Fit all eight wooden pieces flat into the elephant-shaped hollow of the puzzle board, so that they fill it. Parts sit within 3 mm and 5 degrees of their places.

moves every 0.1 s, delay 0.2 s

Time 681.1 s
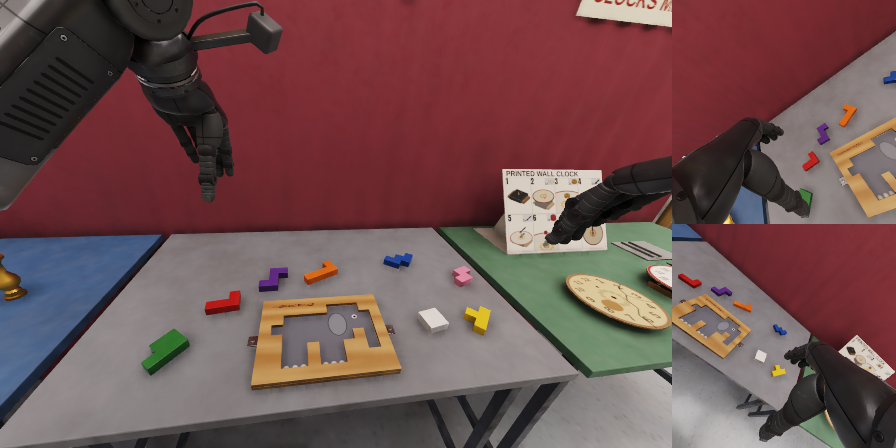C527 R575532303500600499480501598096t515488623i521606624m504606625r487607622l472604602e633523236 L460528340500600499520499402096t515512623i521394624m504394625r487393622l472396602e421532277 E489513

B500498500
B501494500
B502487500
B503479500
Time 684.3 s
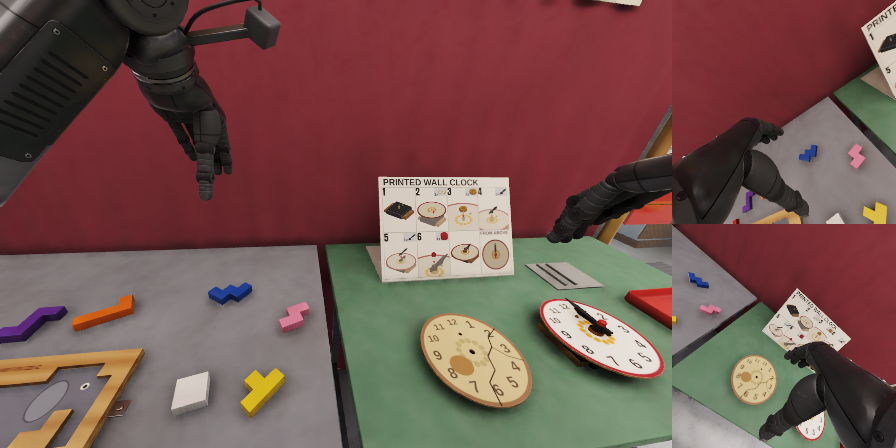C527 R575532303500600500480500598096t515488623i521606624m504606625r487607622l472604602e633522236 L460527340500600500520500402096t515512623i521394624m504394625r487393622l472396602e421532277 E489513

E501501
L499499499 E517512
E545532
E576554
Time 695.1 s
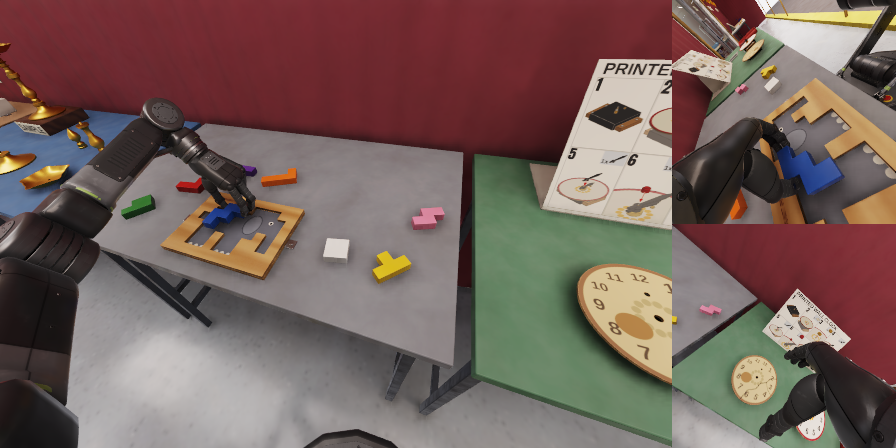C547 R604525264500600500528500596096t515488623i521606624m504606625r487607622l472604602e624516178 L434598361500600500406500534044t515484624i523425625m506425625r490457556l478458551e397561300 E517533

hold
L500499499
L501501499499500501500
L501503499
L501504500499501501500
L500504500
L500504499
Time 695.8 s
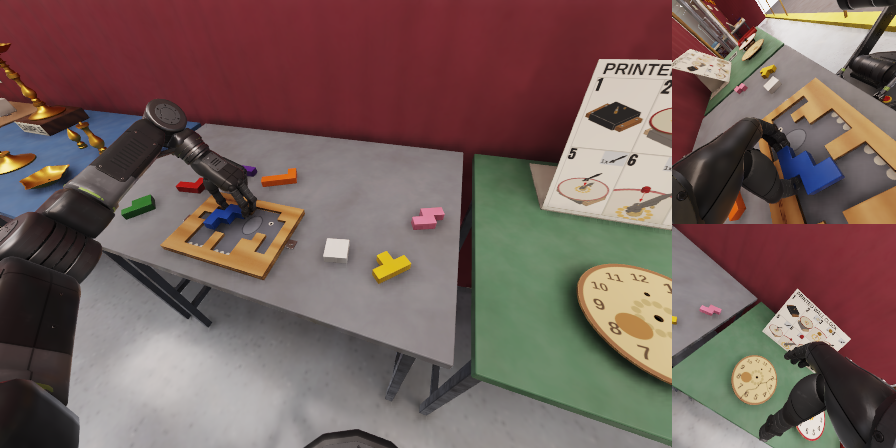C547 R604525264500600500528500596096t515488623i521606624m504606625r487607622l472604602e624516178 L435600361499600499406500534044t515484624i523425625m506425625r490457556l478458551e398561300 E517533

L500504499
hold
hold
hold
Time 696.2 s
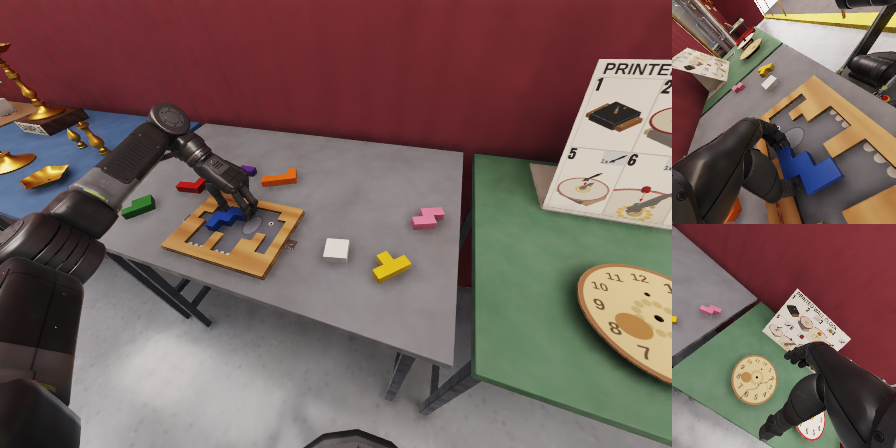C547 R604525264500600500528500596096t515488623i521606624m504606625r487607622l472604602e624516178 L435602361499600498406500535044t515484624i523425625m506425625r490457556l478458551e398562300 E517533

Lt501485497i500507499m500507498
L500499499t500494500i500503500m500503500
Lt500501500i500499500m500499500
Lt500501500m500499500
Lt500501500i500498500m500498500
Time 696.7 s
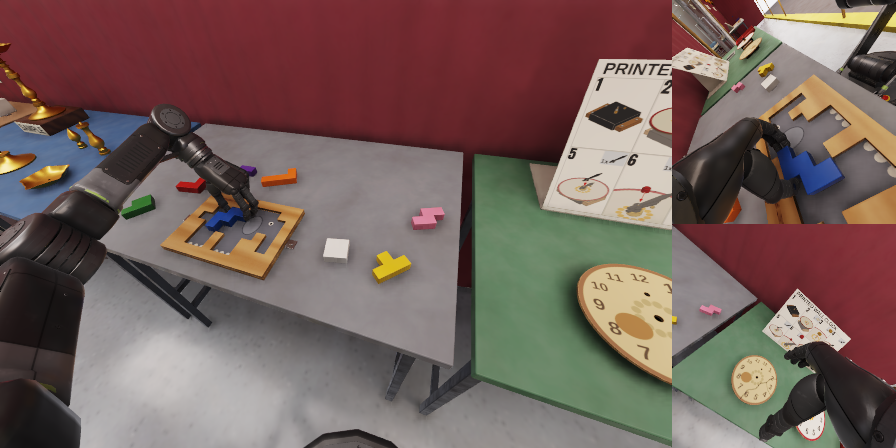C547 R604525264500600500528500596096t515488623i521606624m504606625r487607622l472604602e624516178 L435602361499600498406500535047t515486625i524424625m506424625r490457556l478458551e398562300 E517533

Lt500502500i500498500m500498500
Lt500504500i500495500m500495500r500501501l500500501
Li500495500m500495500r500502504l501502503
Lt500501500r500501503l501503504
Lr500501506l501503504
Ll500501505
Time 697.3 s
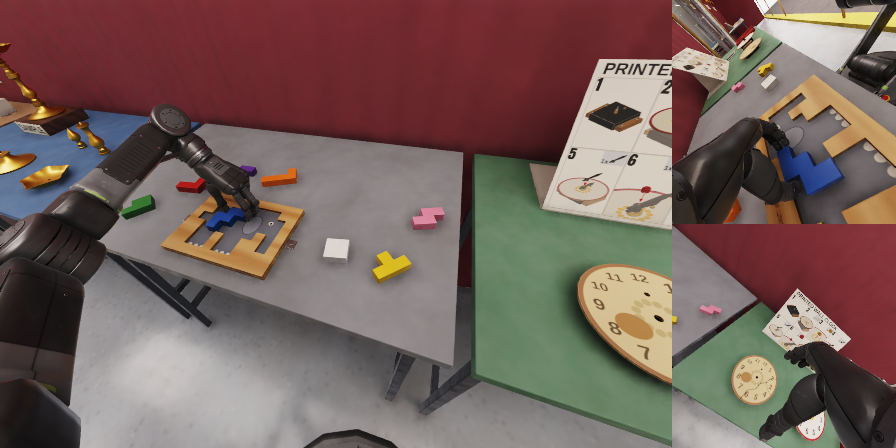C547 R604525264500600500528500596096t515488623i521606624m504606625r487607622l472604602e624516178 L435602361499600498406499535056t515490624i524418625m506418625r490459558l479460553e398562300 E517533

Ll500499503
Lr500500502l500499503
Lr500500502
hold
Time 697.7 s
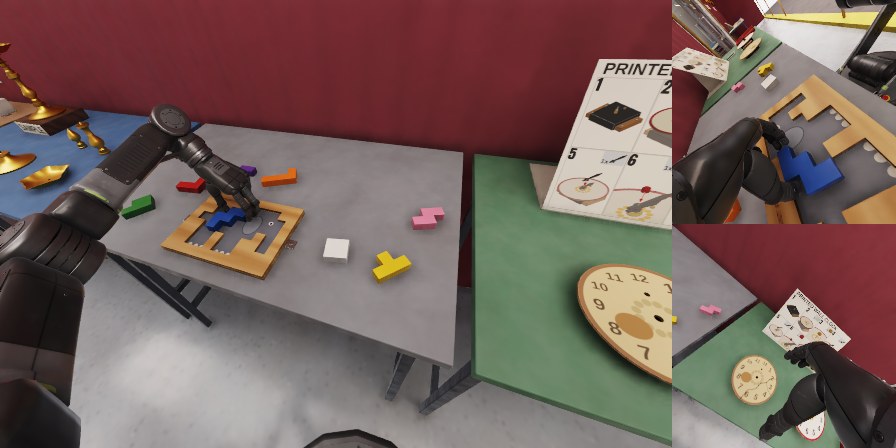C547 R604525264500600500528500596096t515488623i521606624m504606625r487607622l472604602e624516178 L435602361499600498406499535056t515489624i524418625m506418625r490459564l479461559e398562300 E517533

Lr500500502
L501494499500499500500t500503500i500496500m500496500
L502483499500497500500
L511475498501492500500
L531475497501483500500
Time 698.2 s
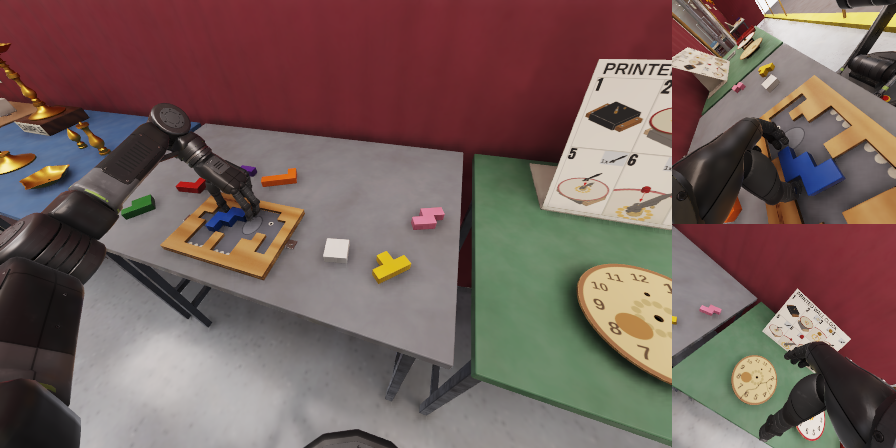C547 R604525264500600500528500596096t515488623i521606624m504606625r487607622l472604602e624516177 L435599361499600498406500533061t515491624i524415625m506415625r490459566l479461560e398561300 E517533

L548482495500475500500e491497494
L558490494500471500500e493499495
L560495494500471499500e497500497
L558498494501472499500
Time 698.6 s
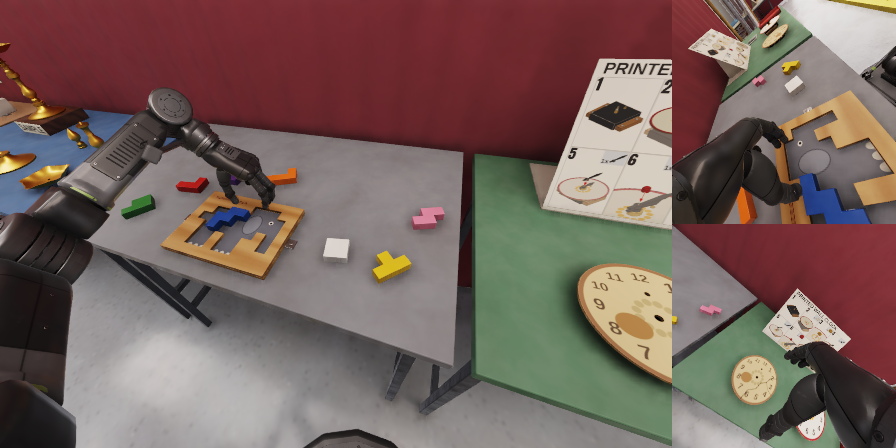C547 R603525264500600500528500596096t515488623i521606624m504606625r487607622l472604602e624516178 L451592360498600498400498504063t515492624i524414625m506414625r490459566l479461560e395559298 E517533

L556499494501473499500
L554499494501474499500
L552499495501475499500
L550499495500476500500
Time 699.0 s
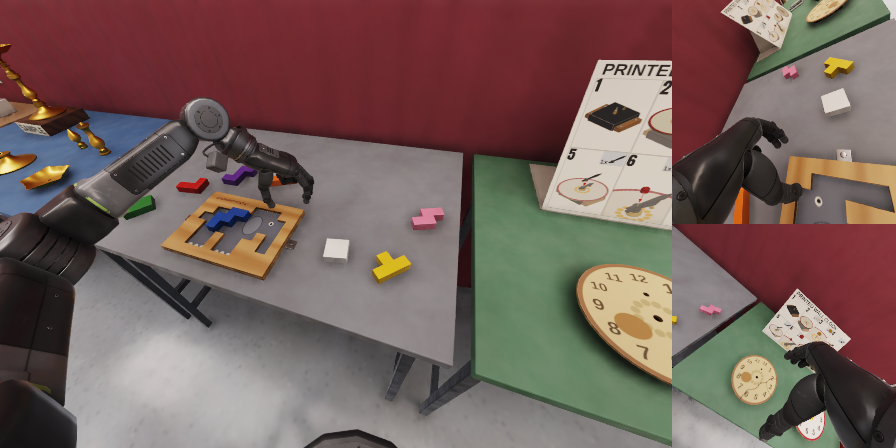C547 R604526264500600500528500596096t515488623i521606624m504606625r487607622l472604602e624516178 L474592358499600499406499467063t515492624i524414625m506414625r490459566l479461560e398560300 E517533

L550499495500476500500
L550498495501476500500e530496519
L550499494501475499500e535495520
L552499494501474499500
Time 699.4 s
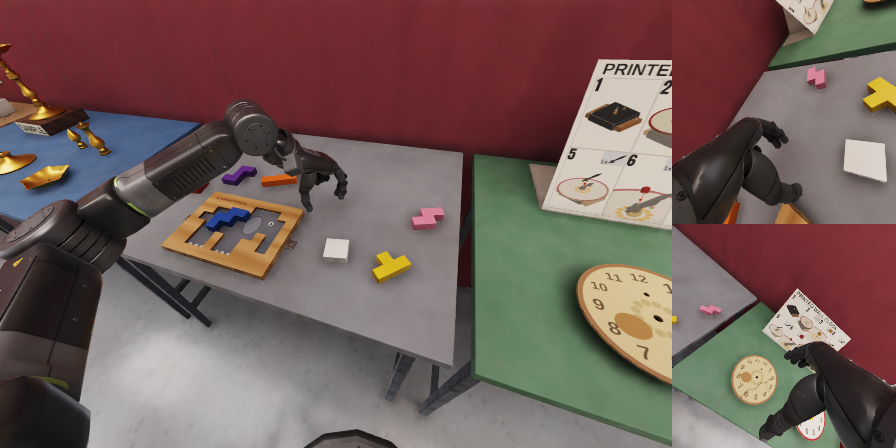C547 R604526264500600500528500596096t515488623i521606624m504606625r487607622l472604602e624516178 L494592357499600499422499438063t515492624i524414625m506414625r490459566l479461560e407560307 E517533

L556499494500473500500
L560499494500471500500
L561499494501470500500
L561499494501470500500e578492509
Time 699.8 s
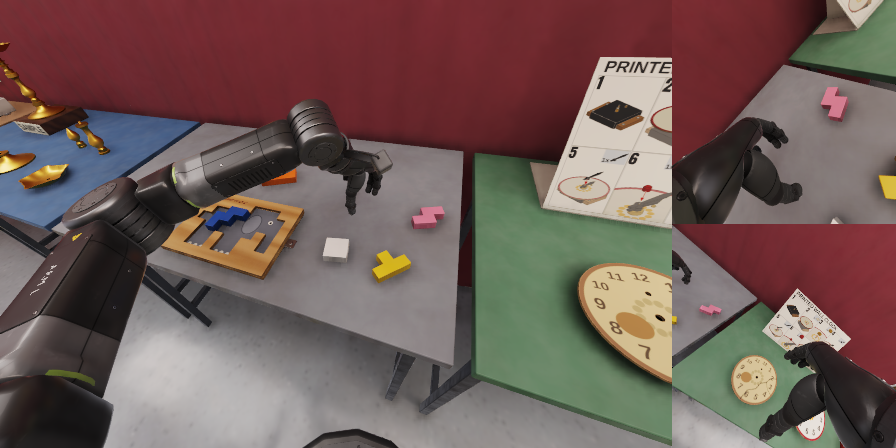C547 R603525264500600500528500596096t515488623i521606624m504606625r487607622l472604602e624516177 L516592354500600499449499414063t515492624i524414625m506414625r490459566l479461560e428558315 E517533

L559500494501471500500e579491502
L555503494501473500500e577494494
L544508495500477500500e565499490
L527509497500484500500
